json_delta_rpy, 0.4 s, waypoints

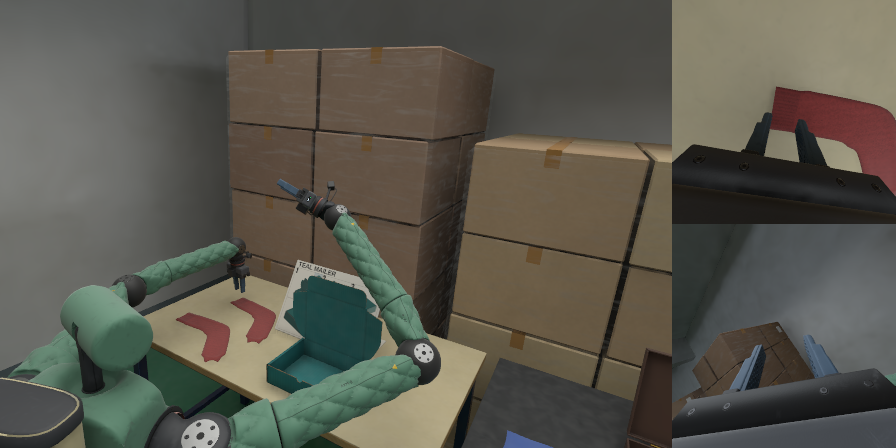R 714 -193 653, 5 90 42, 92 13 -38, 54. L 1086 142 71, 7 -4 -100, -47 -88 0, 34. Base. Camera -570 -637 926, 94 19 -28, 21 -98 5

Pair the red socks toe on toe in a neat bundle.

{"right": {"position": {"x": 42.2, "y": 68.4, "z": -121.1}, "rotation": {"roll": -21.5, "pitch": -6.2, "yaw": -7.1}, "grip": 0.44}, "left": {"position": {"x": 0.0, "y": 0.1, "z": 0.1}}}
